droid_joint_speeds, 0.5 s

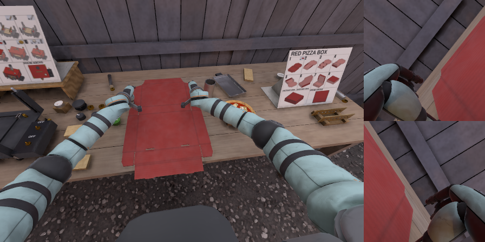R joints 61 28 -54 61 5 -51 81, 736 -161 35, 53 -17 -83, 85 9 52, 56, tips 13 -6 103, 13 88 104, 5 37 63. L joints 54 26 -37 64 8 -39 60, 732 160 36, 52 0 -85, -84 13 -52, 60, tips 13 10 103, 13 -88 104, 5 -37 63. Torso joints 234. Base. Head -8 44. Camera 144 -11 532, 61 -10 -79, -14 -99 2

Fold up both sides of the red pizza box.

[-0.02, -0.13, -0.07, -0.31, -0.19, 0.20, 0.11, 0.30, 0.003, 0.008, 0.001, 0.000, 0.000, 0.000, 0.000, 0.000, 0.000, 0.00, -0.12, -0.02, -0.30, -0.20, 0.23, 0.05, 0.25, 0.000, 0.000, 0.000, 0.000, 0.000, 0.000, 0.000, 0.000, 0.000, 0.047, 0.000, 0.000, 0.000, 0.00, 0.00]
